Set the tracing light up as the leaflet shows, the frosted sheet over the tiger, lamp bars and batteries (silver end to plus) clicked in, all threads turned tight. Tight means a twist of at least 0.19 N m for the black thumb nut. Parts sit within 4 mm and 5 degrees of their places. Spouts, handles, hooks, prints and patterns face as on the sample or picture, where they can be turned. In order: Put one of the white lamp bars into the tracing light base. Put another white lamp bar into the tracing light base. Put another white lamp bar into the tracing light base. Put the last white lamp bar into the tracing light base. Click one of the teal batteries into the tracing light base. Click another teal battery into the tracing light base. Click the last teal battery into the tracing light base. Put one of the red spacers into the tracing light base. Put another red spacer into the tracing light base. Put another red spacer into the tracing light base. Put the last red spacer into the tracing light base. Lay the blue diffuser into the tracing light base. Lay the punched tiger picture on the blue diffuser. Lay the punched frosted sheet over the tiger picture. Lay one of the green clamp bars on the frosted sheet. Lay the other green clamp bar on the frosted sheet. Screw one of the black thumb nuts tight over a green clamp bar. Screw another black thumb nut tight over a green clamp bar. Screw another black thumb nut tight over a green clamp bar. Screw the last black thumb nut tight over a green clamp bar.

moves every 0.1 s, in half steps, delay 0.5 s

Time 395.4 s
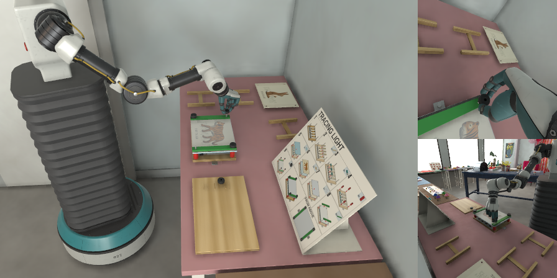C538 R522702556500600500567500574017t515529624i524560626m506561625r490542556l478542551e429660528

hold
hold
R496496500
hold
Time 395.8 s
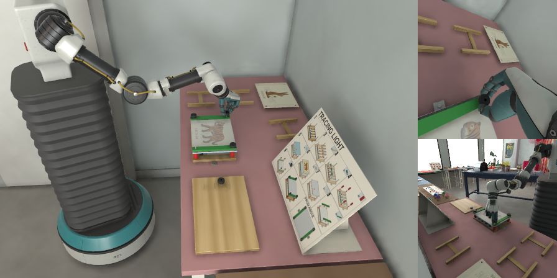C538 R522704556500600501567500574017t515528625i524560625m506561625r490542556l478542551e429660528

R496496500500510500500t503521493m500493497
R496496500500528500500
R496496500498556501500i497486495
R496496502498582501500i497485495
R496496502500600500500
R496496502499606498500
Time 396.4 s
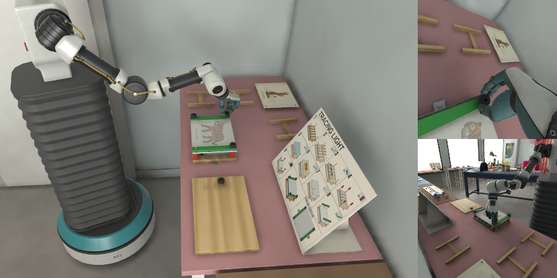C538 R522705556500600501567500574017t515528625i524560625m506561625r490542556l478542551e429660528

R496496502497612499500
R496496502498612501500
R496496502498612501500
R494496502498602501500
